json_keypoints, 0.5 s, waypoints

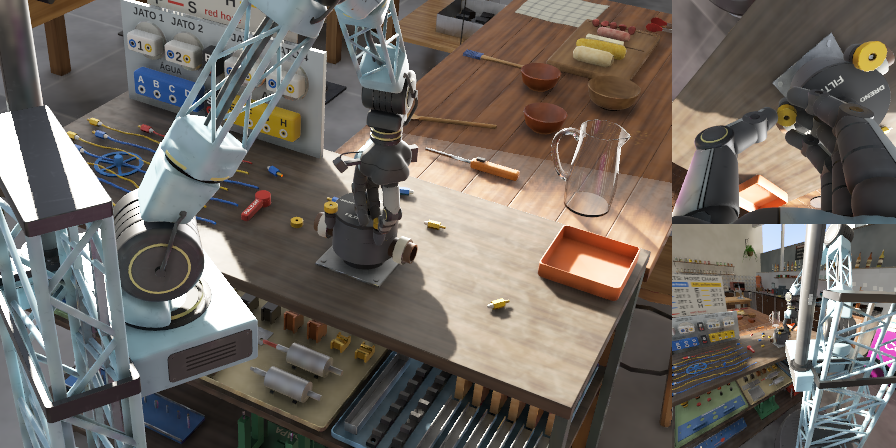R 564 139 974, 1 -1 -100, 21 98 -1, 21, tips 0 -20 175, 30 12 175, 0 25 179, -30 13 175. Base. Camera -321 -1158 2010, 43 71 -56, 87 -50 4
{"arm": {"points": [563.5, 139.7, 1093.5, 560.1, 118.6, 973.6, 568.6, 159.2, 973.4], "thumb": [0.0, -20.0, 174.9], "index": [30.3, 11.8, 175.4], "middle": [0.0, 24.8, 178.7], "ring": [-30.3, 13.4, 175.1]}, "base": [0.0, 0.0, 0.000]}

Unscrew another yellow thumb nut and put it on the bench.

{"arm": {"points": [567.1, 140.6, 1093.7, 576.9, 130.7, 973.7, 557.3, 149.1, 973.6], "thumb": [0.0, -8.2, 170.5], "index": [30.3, 11.9, 175.6], "middle": [0.0, 8.9, 173.8], "ring": [-30.3, 12.6, 174.8]}}
